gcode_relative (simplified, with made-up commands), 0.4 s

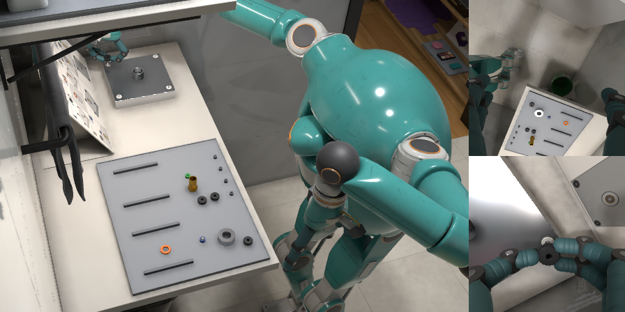R 458 -664 50, 0 0 -100, 79 -61 0, 13, tips 0 -16 129, 12 15 130, -12 15 130. L 339 320 319, -1 0 -100, 96 26 -1, 126, tips 0 75 145, 12 -74 147, -12 -74 147. Base. Camera 849 885 1350, -33 -59 -74, -90 42 6

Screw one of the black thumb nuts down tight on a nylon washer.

T1 G91 G1 X1.2 Y1.3 Z-7.9 A0.0 B0.0 C0.0 S0.4
